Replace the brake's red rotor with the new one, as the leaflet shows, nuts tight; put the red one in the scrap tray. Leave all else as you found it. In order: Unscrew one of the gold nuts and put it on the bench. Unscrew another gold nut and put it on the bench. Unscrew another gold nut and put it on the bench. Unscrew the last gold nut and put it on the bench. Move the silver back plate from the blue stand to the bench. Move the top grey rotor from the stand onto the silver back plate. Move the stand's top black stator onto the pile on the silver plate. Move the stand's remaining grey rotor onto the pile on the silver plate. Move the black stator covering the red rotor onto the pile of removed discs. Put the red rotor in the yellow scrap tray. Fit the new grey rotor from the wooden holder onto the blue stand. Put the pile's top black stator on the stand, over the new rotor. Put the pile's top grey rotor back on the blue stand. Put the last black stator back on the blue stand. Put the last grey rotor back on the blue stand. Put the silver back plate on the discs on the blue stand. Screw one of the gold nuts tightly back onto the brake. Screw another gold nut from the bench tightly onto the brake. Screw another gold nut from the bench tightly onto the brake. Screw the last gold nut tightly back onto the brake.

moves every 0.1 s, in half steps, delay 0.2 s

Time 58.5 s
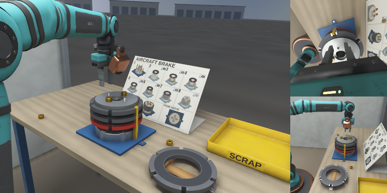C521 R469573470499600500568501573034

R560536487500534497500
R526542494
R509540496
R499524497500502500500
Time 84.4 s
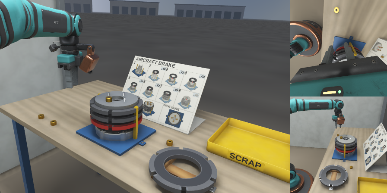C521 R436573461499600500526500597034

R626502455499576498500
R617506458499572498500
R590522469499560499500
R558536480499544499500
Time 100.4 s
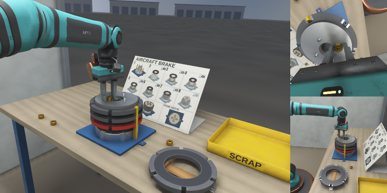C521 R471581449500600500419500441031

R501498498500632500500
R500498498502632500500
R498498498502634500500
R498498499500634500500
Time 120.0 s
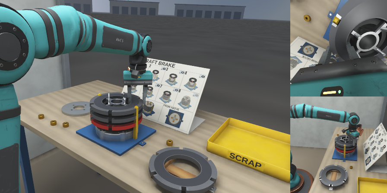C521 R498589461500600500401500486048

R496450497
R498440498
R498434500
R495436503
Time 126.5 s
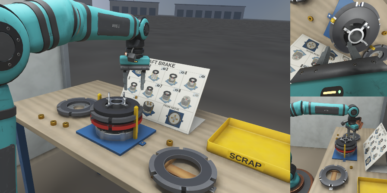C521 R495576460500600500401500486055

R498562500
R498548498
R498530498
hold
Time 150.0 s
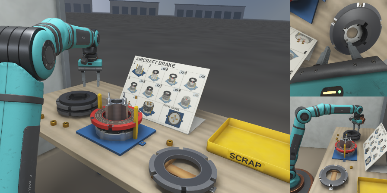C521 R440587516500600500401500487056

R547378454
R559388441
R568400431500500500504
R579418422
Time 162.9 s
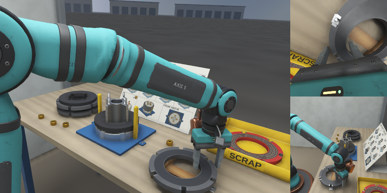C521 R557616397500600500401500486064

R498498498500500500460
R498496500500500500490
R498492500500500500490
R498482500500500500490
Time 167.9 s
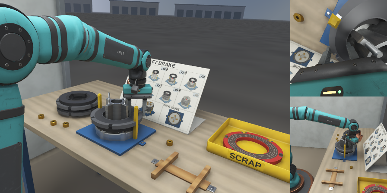C521 R498603461500600500401500486048

hold
R498496498
R498500498500500498510
hold
hold
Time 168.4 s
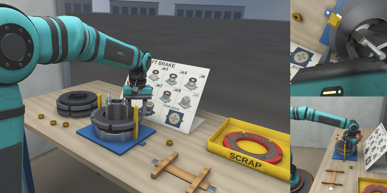C521 R498604461500600500401500486048

hold
R498496498
R498486498
R498474498
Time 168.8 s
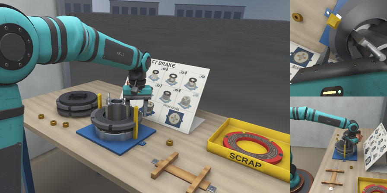C521 R498604461501600500401501486058

R498458498
R498444498
R498434500
R498432500
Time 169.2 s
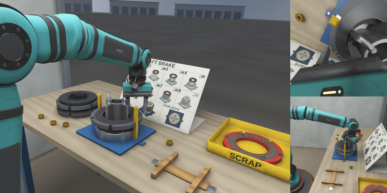C521 R498599461500600500401500486058

R498432500
R498432498
R500432498
R498434500
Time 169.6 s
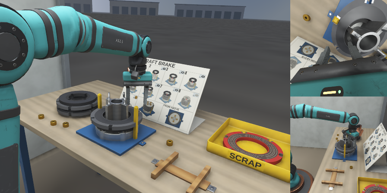C521 R498588461500600501401501486058

R489440507
R475448521500500500503
R451466544
R428482567
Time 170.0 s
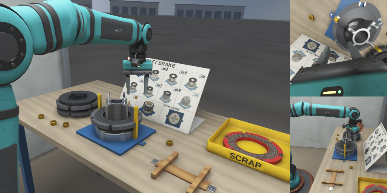C521 R497577461500600500401500486058

R410494582
R403496589
R402498591
R402498591
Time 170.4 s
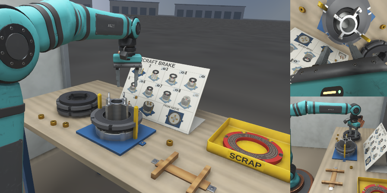C521 R487574471501600500401501486061

R402498591
R403498589
R403500589
R405504590
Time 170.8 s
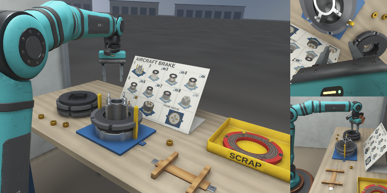C521 R469574489501600500401501486061

R405516588
R409534584
R419560573
R433582563
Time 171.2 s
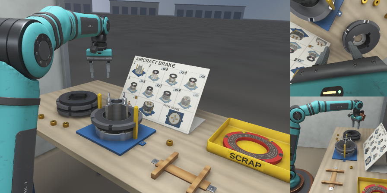C521 R452576505501600500401501486061

R453600544
R468606528
R484590512
R494564503
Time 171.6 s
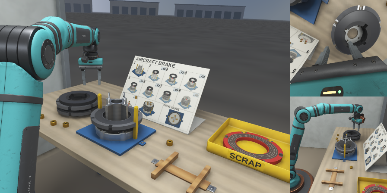C521 R441590516501600500401501486061

R500532500
hold
R500500498
hold
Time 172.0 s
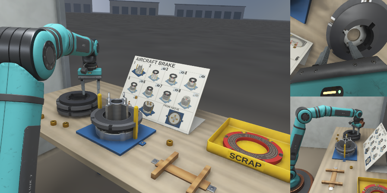C521 R439602517501600500401501486061

hold
hold
hold
R504496499
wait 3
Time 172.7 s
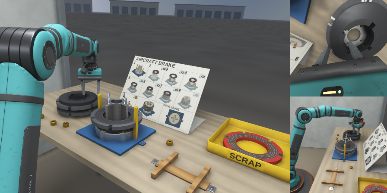C521 R439602517500600500401501486061

R501498496
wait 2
R500508498
R500518498
R500526498
R502524498500502500500
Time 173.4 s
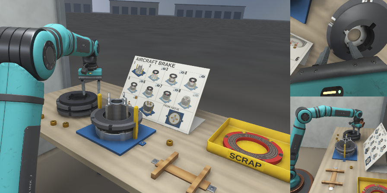C521 R439602517500600500401501486061

R502516498
hold
R500500498
hold
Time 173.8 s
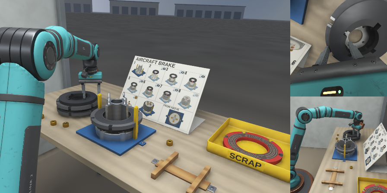C521 R440607517501600500401501487061

R500498498500500500460
R500498498500500500460
R500498498500500500460
R500496498500500500490
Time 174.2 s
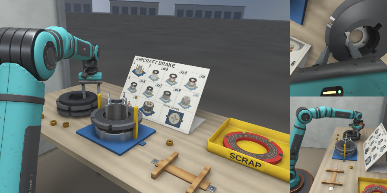C521 R440607517501600500401501487048

R500492498500500500490
R500482498500500500490
R501460496
R501432496
R505406493
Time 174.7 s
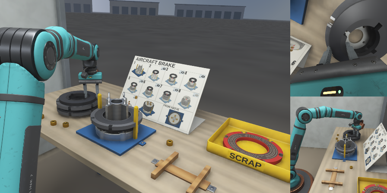C521 R440606517501600500401501487044

R512380489
R521374477
R535374462
R554398443
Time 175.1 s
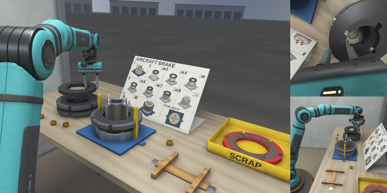C521 R440591516501600500401501487044

R572428427
R583460412
R589482405
R592490403
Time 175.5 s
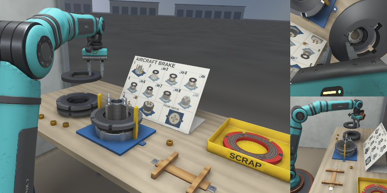C521 R450575506501600500401501487044

R592494403
R592494403
R592494403
R592494401
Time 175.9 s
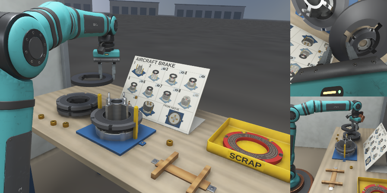C521 R466574490501600500401501487044

R592496403
R590496403
R587498409
R573502423500500502500
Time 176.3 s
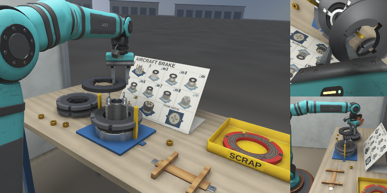C521 R482574473501600500401501487044

R550512446
R526516469
hold
hold
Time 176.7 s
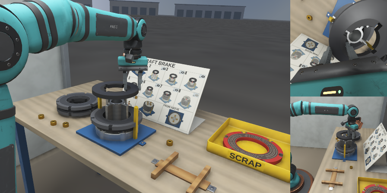C521 R494575461501600501401501487044

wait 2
R498494498499500504500
R498496498
R498506498
R498520500
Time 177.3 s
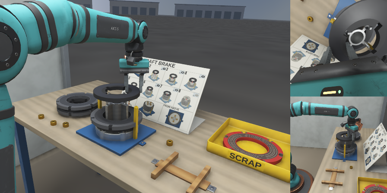C521 R495577460501600500401501487044

R498530500
R498534500
R498534498
R498536498
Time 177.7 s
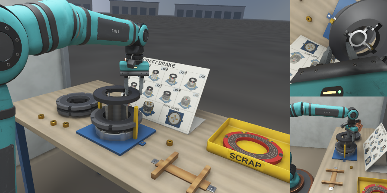C521 R495580460501600500401501487044

R498540498
R498544498
R500552498500500502500
R500552498
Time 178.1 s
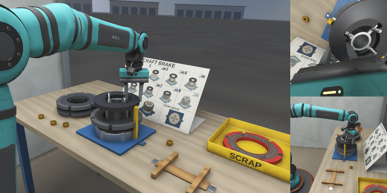C521 R495587460500600500401500487044

R500546498
R500534498
R500518498
R500506498
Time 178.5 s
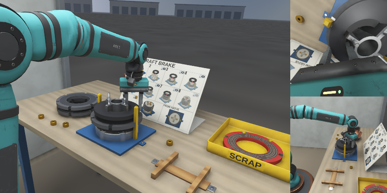C521 R495597460500600500401500487044

hold
hold
R502498498500500500510
R504498499500500500505
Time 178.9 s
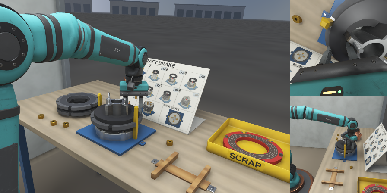C521 R495600460500600500401500487044

hold
R498494498
R500484498
R500472498
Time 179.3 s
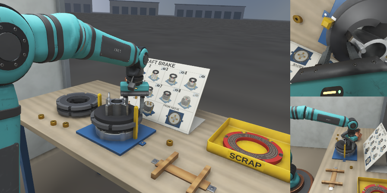C521 R495600460500600500401500487049

R500452498
R500438498
R500430498
R498428500
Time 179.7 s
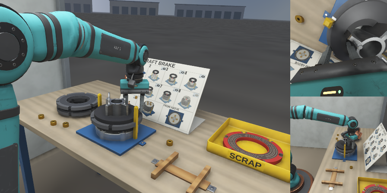C521 R495596460500600500401500487049

R498430500
R496430501
R491436507
R479446519500500500515
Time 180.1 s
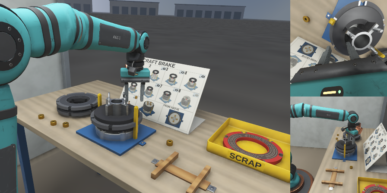C521 R495584460500600500401500487049

R453464548
R429480575
R411494595
R406500600
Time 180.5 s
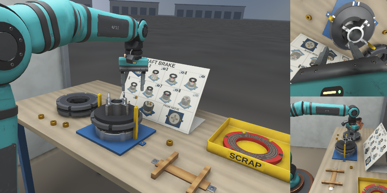C521 R494575462500600500401500487064

R404506602
R404510600
R404518600
R404524600
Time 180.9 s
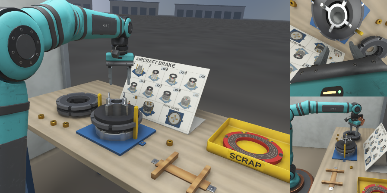C521 R477575481500600499401500487064

R406534598
R408544597
R415560590
R424576583
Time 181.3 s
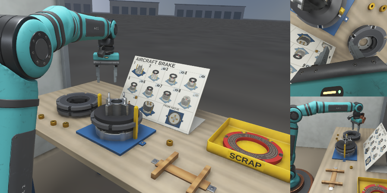C521 R461579498500600499401500487064

R439594565
R453602548
R472590527
R486568512
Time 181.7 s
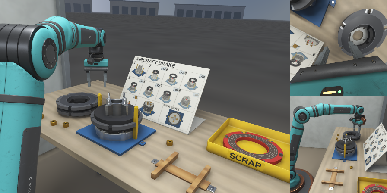C521 R447591513500600499401500487064

R496536503
R500514498
hold
hold
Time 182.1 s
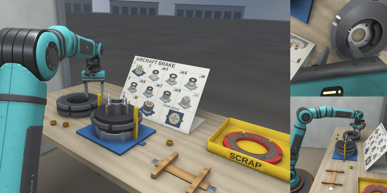C521 R443605517500600499401500487064

hold
R502506498
R502518498
R502526498
R500526498
